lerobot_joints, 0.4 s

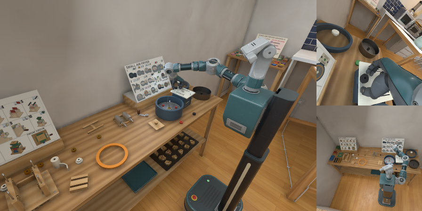R joints 98 14 -112 54 87 -110 147, 641 -165 148, 2 -1 -100, -38 -93 0, 41, tips 18 14 125, 23 70 125, 6 70 125, -10 40 65, -21 39 59. Torso joints 679. Base. Camera -129 884 815, 57 -61 -55, -71 -71 5
{"j1.pos": 98.2, "j2.pos": 14.2, "j3.pos": -111.9, "j4.pos": 53.9, "j5.pos": 87.4, "j6.pos": -110.1, "j7.pos": 147.3, "grip.pos": 43, "thumb_x.pos": 17.9, "thumb_y.pos": 14.3, "thumb_z.pos": 124.9, "index_x.pos": 23.4, "index_y.pos": 70.3, "index_z.pos": 124.9, "middle_x.pos": 6.0, "middle_y.pos": 70.0, "middle_z.pos": 125.1, "ring_x.pos": -9.9, "ring_y.pos": 40.1, "ring_z.pos": 64.7, "little_x.pos": -21.5, "little_y.pos": 39.3, "little_z.pos": 59.3, "t1.pos": 679.1, "forward.pos": 0.0, "left.pos": 0.0, "turn_left.pos": 0.0}

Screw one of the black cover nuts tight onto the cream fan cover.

{"j1.pos": 104.9, "j2.pos": 25.2, "j3.pos": -116.7, "j4.pos": 80.3, "j5.pos": 73.9, "j6.pos": -91.4, "j7.pos": 121.6, "grip.pos": 29, "thumb_x.pos": 15.9, "thumb_y.pos": 29.6, "thumb_z.pos": 123.1, "index_x.pos": 23.5, "index_y.pos": 66.5, "index_z.pos": 124.9, "middle_x.pos": 6.0, "middle_y.pos": 65.0, "middle_z.pos": 124.1, "ring_x.pos": -9.9, "ring_y.pos": 40.0, "ring_z.pos": 64.7, "little_x.pos": -21.0, "little_y.pos": 39.5, "little_z.pos": 58.6, "t1.pos": 678.9, "forward.pos": -0.3, "left.pos": -0.1, "turn_left.pos": 0.0}
